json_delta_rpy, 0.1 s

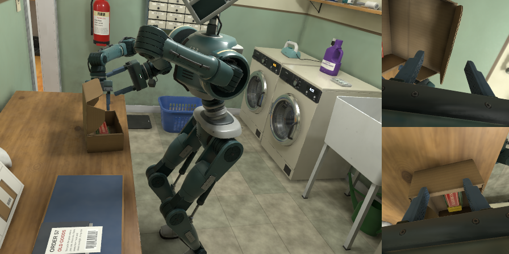R 448 -115 884, 0 34 -94, -100 -1 -1, 60. L 410 9 1041, 92 2 -38, 38 0 92, 71. Base. Camera 585 1139 1463, -38 -81 -45, -92 36 14

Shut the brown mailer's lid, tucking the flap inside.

{"left": {"position": {"x": 9.9, "y": 0.1, "z": 14.4}, "rotation": {"roll": -0.4, "pitch": 7.9, "yaw": -0.1}, "grip": 0.67}}
